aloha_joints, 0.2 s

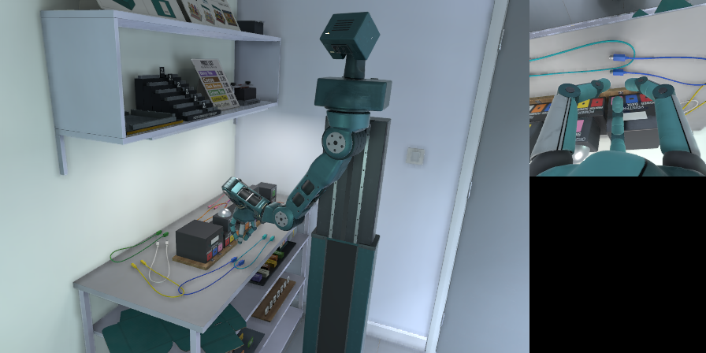R joints 103 25 81 -37 -112 -75, -78 -417 957, -1 -14 -99, 78 -61 8, 27, tips 0 -22 152, 19 11 152, -19 11 153. Torso joints 811. Base. Camera 1198 231 1671, -88 -38 -30, -41 91 4
[1.804, 0.444, 1.411, -0.653, -1.963, -1.317, 0.18, 0.000, -0.022, 0.152, 0.019, 0.011, 0.152, -0.019, 0.011, 0.153, 0.811, 0.000, 0.000, 0.000]

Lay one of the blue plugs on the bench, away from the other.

[1.838, 0.532, 1.245, -0.664, -1.966, -1.267, 0.18, 0.000, -0.022, 0.152, 0.019, 0.011, 0.152, -0.019, 0.011, 0.152, 0.811, 0.000, 0.000, 0.000]
